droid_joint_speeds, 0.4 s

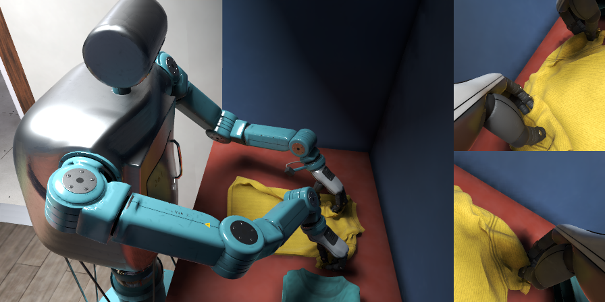R joints 76 0 -98 61 -144 77 -80, 586 -19 14, 0 0 -100, 90 -43 0, 0, tips 16 41 123, 21 54 125, 7 52 124. L joints 38 22 -27 86 33 -63 0, 589 184 30, 5 -2 -100, -91 41 -5, 34, tips 15 -22 124, 21 -71 125, 4 -71 125. Torso joints 295. Base. Camera 393 -643 886, -11 77 -63, 99 15 1

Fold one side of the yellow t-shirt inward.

[0.00, 0.00, 0.00, 0.00, 0.00, 0.00, 0.00, 1.00, 0.000, 0.000, 0.000, 0.000, 0.000, 0.000, 0.000, 0.000, 0.000, 0.09, 0.05, 0.04, 0.20, 0.02, -0.26, 0.11, 0.58, 0.000, 0.006, 0.000, 0.000, -0.009, 0.000, 0.000, -0.007, 0.000, 0.000, 0.000, 0.000, 0.000]
